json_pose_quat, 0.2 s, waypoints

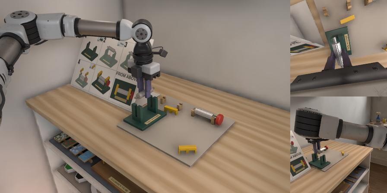R 746 -73 115, 1 1 -100, -14 -99 -1, 21. Base. Camera 113 -529 520, 72 51 -47, 57 -82 -3
{"arm": {"position": [0.746, -0.073, 0.115], "rotation": [0.003, -0.997, 0.071, -0.007], "gripper": 0.021}, "base": [0.000, 0.000, 0.000]}

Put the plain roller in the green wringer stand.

{"arm": {"position": [0.741, -0.072, 0.110], "rotation": [0.003, -0.998, 0.067, -0.006], "gripper": 0.000}}
